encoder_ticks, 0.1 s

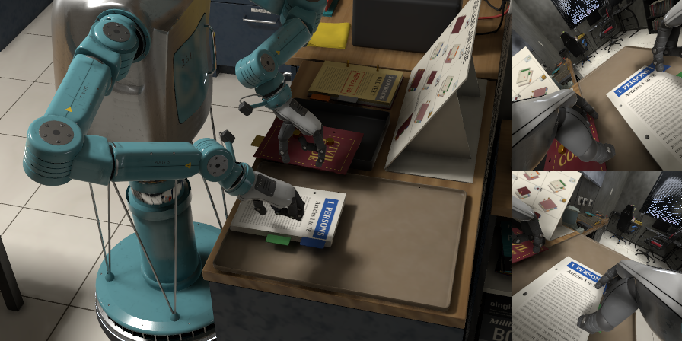R joints 73 88 -85 125 60 -34 54, 440 -316 69, -1 33 -94, 100 3 -1, 38, tips 16 10 125, 15 83 126, 6 44 74. L joints 81 -7 -91 94 34 -94 103, 439 -140 69, 0 -13 -99, -100 -3 0, 36, tips 15 -12 124, 15 -82 125, 6 -44 74. Torso joints 255. Base. Camera 806 -1446 1143, -27 73 -63, 95 30 -5
2877,3052,1082,3471,2735,1663,2665,38,16,10,125,15,83,126,6,44,74,2965,1970,1017,3123,2431,977,3219,36,15,-12,124,15,-82,125,6,-44,74,255,0,0,2048

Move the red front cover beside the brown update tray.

2873,2993,1086,3542,2587,1579,2850,37,15,11,125,15,82,126,6,44,74,2968,2077,1015,3249,2433,969,3222,35,14,-12,124,15,-82,125,6,-44,74,255,0,0,2048
